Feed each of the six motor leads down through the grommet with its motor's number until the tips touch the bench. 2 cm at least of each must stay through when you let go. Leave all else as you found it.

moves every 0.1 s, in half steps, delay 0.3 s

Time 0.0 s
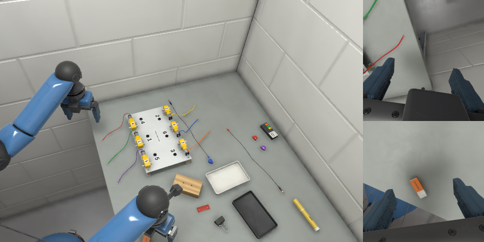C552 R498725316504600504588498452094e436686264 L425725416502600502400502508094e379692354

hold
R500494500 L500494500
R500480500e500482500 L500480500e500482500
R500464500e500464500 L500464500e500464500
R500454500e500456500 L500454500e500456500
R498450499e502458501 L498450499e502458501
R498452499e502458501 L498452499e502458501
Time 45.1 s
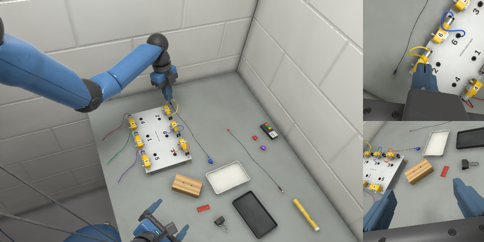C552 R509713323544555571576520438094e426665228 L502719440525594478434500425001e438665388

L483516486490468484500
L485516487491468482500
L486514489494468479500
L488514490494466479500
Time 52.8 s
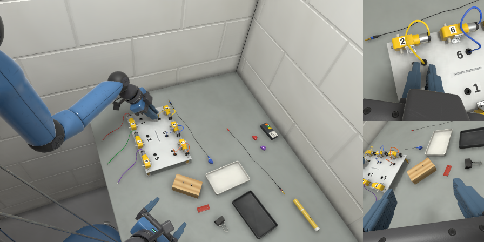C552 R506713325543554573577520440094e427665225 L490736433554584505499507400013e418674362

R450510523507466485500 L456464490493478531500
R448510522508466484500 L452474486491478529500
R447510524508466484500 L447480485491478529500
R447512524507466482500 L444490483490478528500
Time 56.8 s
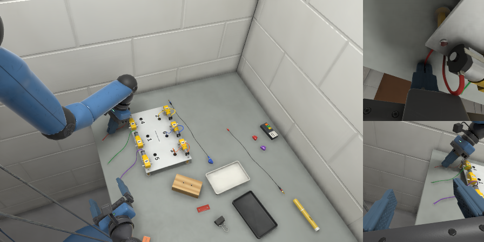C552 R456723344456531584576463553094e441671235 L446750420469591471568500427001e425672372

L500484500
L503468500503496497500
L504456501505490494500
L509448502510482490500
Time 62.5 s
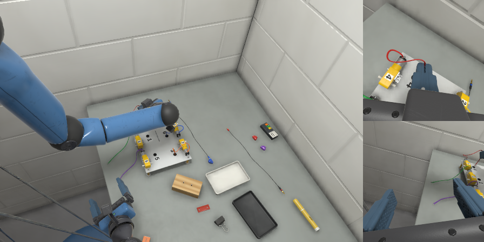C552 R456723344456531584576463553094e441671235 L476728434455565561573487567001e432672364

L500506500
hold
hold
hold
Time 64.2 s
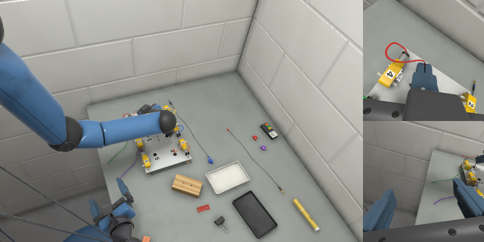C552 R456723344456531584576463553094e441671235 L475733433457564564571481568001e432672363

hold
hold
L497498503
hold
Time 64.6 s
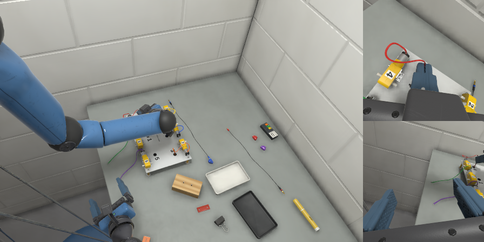C552 R456723344456531584576463553094e441671235 L475734433457564564571481568001e432672363

L499500502
hold
hold
hold
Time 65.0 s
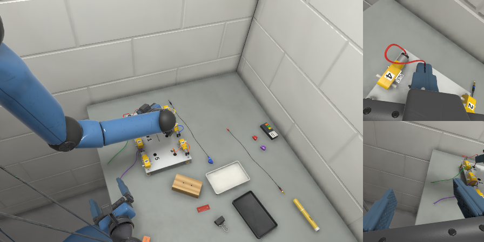C552 R456723344456531584576463553094e441671235 L475733434457564564571481568001e431672363

hold
hold
L501504498
L501508498
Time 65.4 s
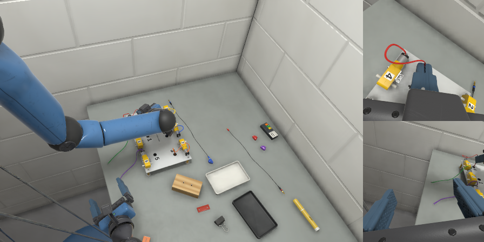C552 R456723344456531584576463553094e441671235 L475733434457564564571481568001e431672363

hold
hold
L498500499
L498500499
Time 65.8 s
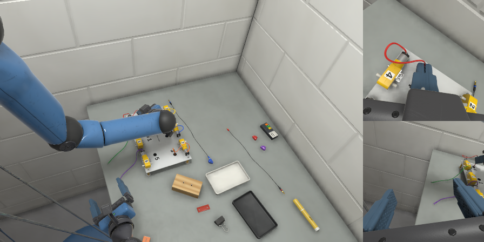C552 R456723344456531584576463553094e441671235 L475734433457564564571481567001e432672363

hold
hold
L501504496498500506500
L504510493493500512500
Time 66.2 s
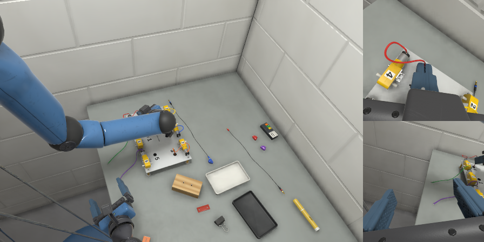C552 R456723344456531584576463553094e441671235 L475735433457564564571481568001e432672363

L505514491491500514500
L505514491493500515500
L504512495493500515500
L503508500493502512512
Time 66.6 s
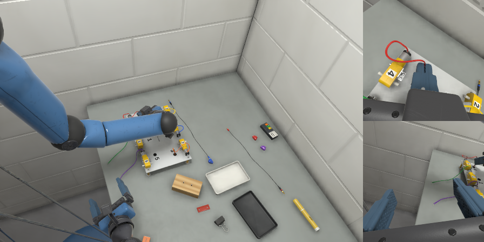C552 R456723344456531584576463553094e441671235 L475736432453563562572487568001e436671365

L500504500
L500502500
hold
hold
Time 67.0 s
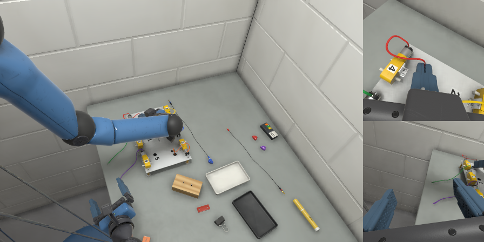C552 R456723344456531584576463553094e441671235 L476738431448561559573497568001e440670366

hold
hold
hold
hold
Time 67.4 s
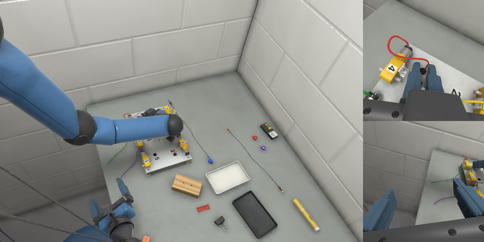C552 R456723344456531584576463553094e441671235 L476739431447561559573498568013e441670367

hold
L504498495500500500509
L508494491497500500500
L513488485493506499500
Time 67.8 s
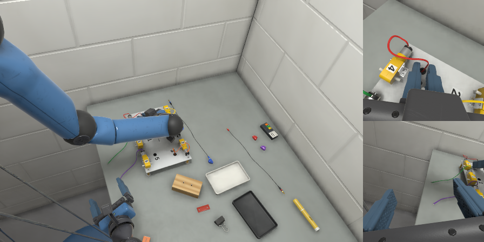C552 R456723344456531584576463553094e441671235 L476739431448561559573498568013e441670367

L515482479487512500500
L513478475479516501500
L514474473473520498500
L509472474472524500500
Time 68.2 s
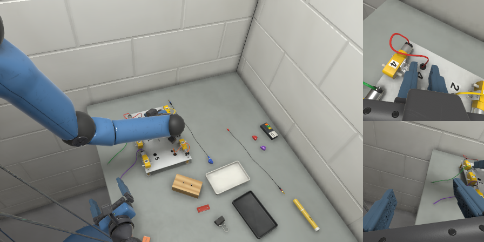C552 R456723344456531584576463553094e441671235 L479736428450565558577501564022e439671365

L503472474472524500500
L500474474470524499500
L496476473470524499500
L489478473472524500500
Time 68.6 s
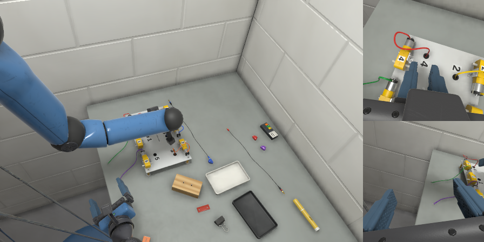C552 R456723344456531584576463553094e441671235 L481730422460576551586513549022e432673362

L485480472472524500500
L480484471470522499500
L476488470470522499500
L474492468472524500500
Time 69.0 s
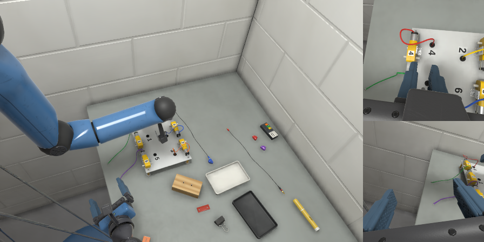C552 R456723344456531584576463553094e441671235 L479726417468586541593520530022e426674360

L470496467472524500500
L467502468470524499500
L466508466470524499500
L464514465469524500500
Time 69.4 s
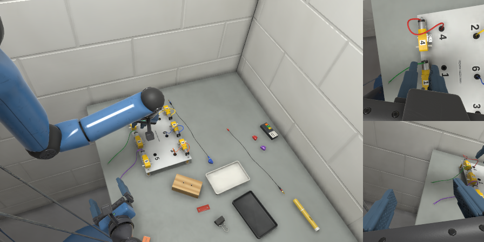C552 R456723344456531584576463553094e441671235 L473724409476594524597524505022e418674357

L463520467470524501500
L465526471472522500500
L465532471470522499500
L469538475470524499500
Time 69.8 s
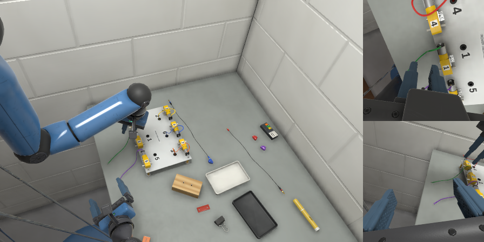C552 R456723344456531584576463553094e441671235 L465726402479598506596522481022e412674353

L472544477472524500500
L477544484472524500500
L485540490470524499500
L491534495470524499500
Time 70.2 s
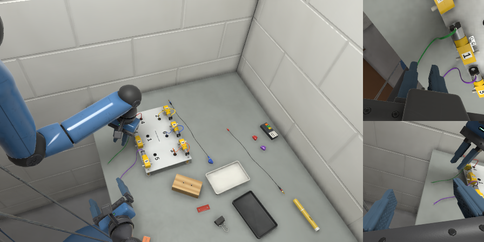C552 R456723344456531584576463553094e441671235 L458735396479597487591515461022e410674351

L493526499474522500500
L496518502482516500500
L499510502487510500500
L500504500
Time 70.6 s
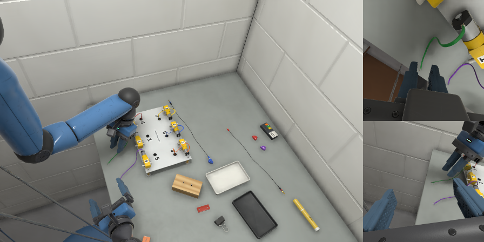C552 R456723344456531584576463553094e441671235 L456743395476592470582503443022e415675355

hold
hold
hold
L498508499
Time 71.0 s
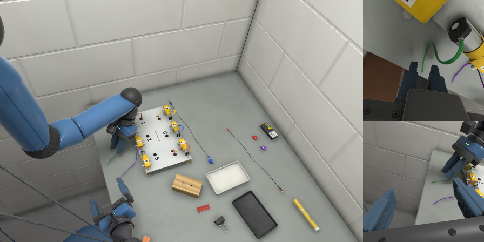C552 R456723344456531584576463553094e441671235 L455744395474591466579500439022e417674358

L497514497
L498520496
L500522497
L498518499500502500500
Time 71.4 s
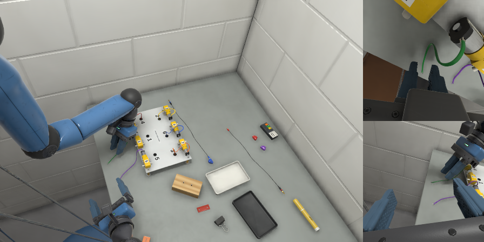C552 R456723344456531584576463553094e441671235 L455746394474591466579500439022e417674357

L500514500
L500508500
hold
L500500500500500500478
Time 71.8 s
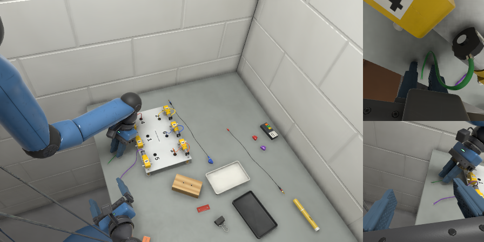C552 R456723344456531584576463553094e441671235 L455750394474591466579500439022e417674358

hold
hold
hold
hold
